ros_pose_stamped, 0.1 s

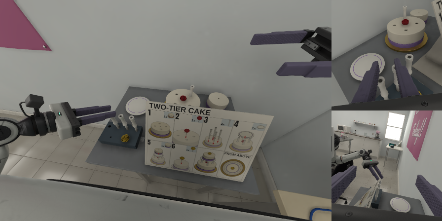R 440 -195 436, -5 100 -7, 100 6 4, 128. L 401 276 191, 69 -55 -47, -62 -78 0, 33. Base. Camera 146 10 548, 63 8 -77, 13 -99 0
right_pose: {position: {x: 0.4404, y: -0.1948, z: 0.4361}, orientation: {x: -0.491, y: -0.541, z: -0.480, w: 0.486}}
right_gripper: {position: 0.1280}
left_pose: {position: {x: 0.4013, y: 0.2763, z: 0.1908}, orientation: {x: 0.809, y: -0.284, z: 0.486, w: 0.169}}
left_gripper: {position: 0.0327}
base: {forward: 0.0000, left: 0.0000, turn_left: 0.000}

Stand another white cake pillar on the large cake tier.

right_pose: {position: {x: 0.4403, y: -0.1948, z: 0.4361}, orientation: {x: -0.491, y: -0.541, z: -0.480, w: 0.485}}
left_pose: {position: {x: 0.3806, y: 0.3057, z: 0.1673}, orientation: {x: 0.836, y: -0.239, z: 0.475, w: 0.133}}
base: {forward: -0.0002, left: 0.0000, turn_left: 0.000}
